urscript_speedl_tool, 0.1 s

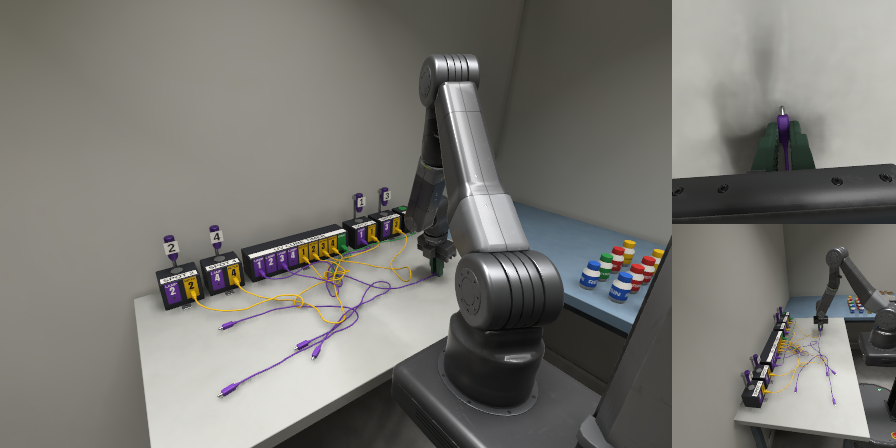R 312 570 909, 16 98 12, 59 0 -81, 11. Base. Camera 585, -1 40 91, 100 2 0

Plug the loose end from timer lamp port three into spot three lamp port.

speedl(in_tool([0.011, -0.019, -0.053, 0.00, 0.00, 0.00]), a=5)
rq_move(255)
set_base([0.000, 0.000, 0.00])
